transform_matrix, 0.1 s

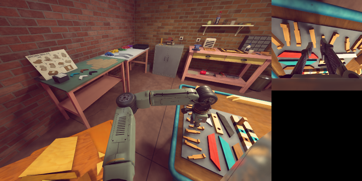R 350 -517 83, -5 -21 -98, 71 -70 12, 25. Base. Head -29 36. Camera 233 -42 577, 71 -39 -58, -48 -88 0
matrix: 0.704 0.708 -0.051 0.350 0.685 -0.697 -0.214 -0.517 -0.187 0.116 -0.975 0.083; gripper: 0.025
base: 0.000 0.000 0.000
head: -0.498 0.621

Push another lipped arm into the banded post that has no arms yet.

matrix: 0.620 0.774 -0.131 0.349 0.746 -0.633 -0.207 -0.511 -0.243 0.031 -0.969 0.072
head: -0.496 0.622
